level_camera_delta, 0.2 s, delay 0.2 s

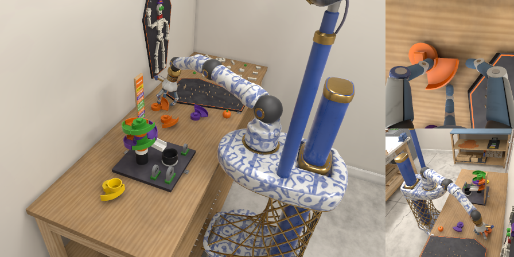R -117 968 1579, -25 97 6, 75 16 65, 71, tips 0 -44 147, 38 22 147, -37 22 147. Base. Camera 999, 3 59 80, 100 -5 0

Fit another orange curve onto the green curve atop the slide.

R499503498500500500497t500503500i498498500m502498500 B500500500
